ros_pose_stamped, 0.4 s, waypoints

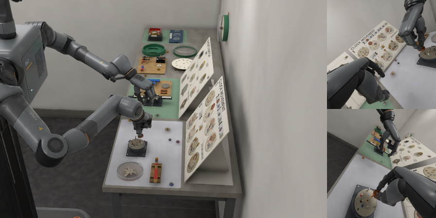R 532 18 85, 1 1 -100, 35 94 1, 0, tips 16 38 124, 24 57 125, 6 45 63, -14 42 56. L 543 220 113, 22 -10 -97, -88 40 -24, 22, tips 16 -20 124, 26 -72 125, 6 -44 75, -13 -41 66. Base. Camera 684 -1330 1092, -3 84 -55, 100 5 1
right_pose: {position: {x: 0.5317, y: 0.0181, z: 0.0847}, orientation: {x: 0.180, y: 0.984, z: 0.004, w: 0.003}}
right_gripper: {position: 0.0000}
right_thumb: {thumb_x: 0.0158, thumb_y: 0.0375, thumb_z: 0.1235}
right_index: {index_x: 0.0244, index_y: 0.0574, index_z: 0.1251}
right_middle: {middle_x: 0.0056, middle_y: 0.0453, middle_z: 0.0635}
right_ring: {ring_x: -0.0135, ring_y: 0.0424, ring_z: 0.0562}
left_pose: {position: {x: 0.5426, y: 0.2196, z: 0.1128}, orientation: {x: -0.537, y: 0.835, z: -0.102, w: 0.067}}
left_gripper: {position: 0.0220}
left_thumb: {thumb_x: 0.0163, thumb_y: -0.0196, thumb_z: 0.1237}
left_index: {index_x: 0.0258, index_y: -0.0724, index_z: 0.1250}
left_middle: {middle_x: 0.0056, middle_y: -0.0438, middle_z: 0.0749}
left_ring: {ring_x: -0.0132, ring_y: -0.0407, ring_z: 0.0662}
base: {forward: 0.0000, left: 0.0000, turn_left: 0.000}

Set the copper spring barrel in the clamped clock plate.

right_pose: {position: {x: 0.5282, y: 0.0160, z: 0.0736}, orientation: {x: 0.180, y: 0.984, z: 0.005, w: -0.017}}
right_thumb: {thumb_x: 0.0182, thumb_y: 0.0444, thumb_z: 0.1212}
right_index: {index_x: 0.0244, index_y: 0.0498, index_z: 0.1225}
right_middle: {middle_x: 0.0056, middle_y: 0.0454, middle_z: 0.0635}
right_ring: {ring_x: -0.0134, ring_y: 0.0424, ring_z: 0.0562}
left_pose: {position: {x: 0.5424, y: 0.2190, z: 0.1129}, orientation: {x: -0.537, y: 0.835, z: -0.102, w: 0.067}}
left_gripper: {position: 0.0227}
left_thumb: {thumb_x: 0.0164, thumb_y: -0.0191, thumb_z: 0.1237}
left_index: {index_x: 0.0255, index_y: -0.0719, index_z: 0.1247}
left_middle: {middle_x: 0.0056, middle_y: -0.0440, middle_z: 0.0736}
left_ring: {ring_x: -0.0134, ring_y: -0.0406, ring_z: 0.0656}
base: {forward: 0.0002, left: 0.0000, turn_left: 0.000}
